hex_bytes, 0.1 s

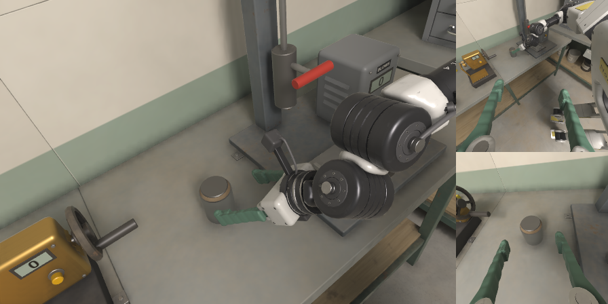R -46 476 380, -62 60 51, 63 0 77, 104. L 70 164 -234, 4 60 80, 97 17 -18, 124. Camera 1449, -11 68 73, 99 15 0

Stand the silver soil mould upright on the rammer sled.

8028018B9800800800294800800800800800800000
